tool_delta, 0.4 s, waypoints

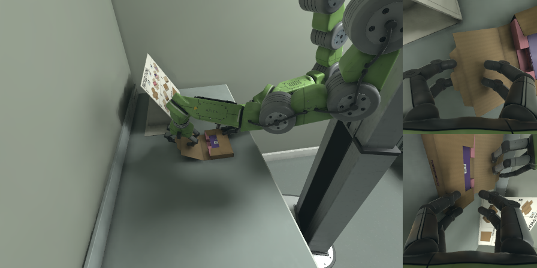R 59 586 773, -82 56 -8, -56 -83 -7, 32, tips 18 -24 147, 18 24 147, -18 24 146, -18 -23 146. L -114 597 708, -9 92 39, 97 17 -17, 44, tips 18 30 130, 18 -30 131, -18 -30 130, -18 30 130. Base. Camera 643, -3 63 78, 100 5 0

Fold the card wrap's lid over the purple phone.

R499493505500501501503t500498501i500500500m500500501r500473502 L488496527503455490499t500500500i500500500m500500500r500500500 B500500500
